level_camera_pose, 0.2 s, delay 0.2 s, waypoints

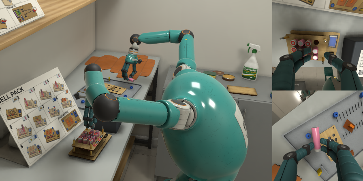R -6 782 1912, -15 95 -26, -70 -29 -65, 13, tips 0 -17 146, 12 13 147, -12 14 147. L -150 749 1287, 0 100 -6, 29 6 95, 34, tips 0 26 145, 12 -25 147, -12 -25 146. Base. Camera 858, 2 41 91, 100 -6 0
R498695728485595474430471435013t500500500i500500500m500500500 L463687572500600494529506595034t500500500i500500500m500500500 B500500500

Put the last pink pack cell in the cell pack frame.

R487691703470578446416451476001t500512495i500493497m500490497 L462678587499600494529506595038t500502500i500497500m500499500 B500499500
